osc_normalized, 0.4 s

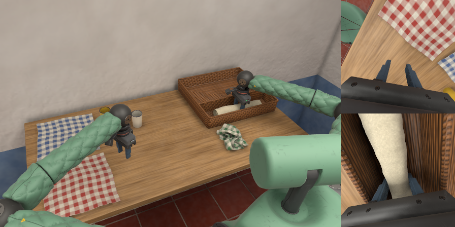R 779 -524 32, 0 0 -100, 99 -11 0, 48. L 679 209 124, 0 0 -100, 94 34 0, 40. Base. Camera -130 466 1019, 67 -40 -63, -48 -87 4

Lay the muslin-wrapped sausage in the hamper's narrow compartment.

[-0.006, 0.001, -0.022, 0.000, 0.000, 0.000, 0.18, 0.000, 0.000, 0.000, 0.000, 0.000, 0.000, 0.27, 0.000, 0.000, 0.000]
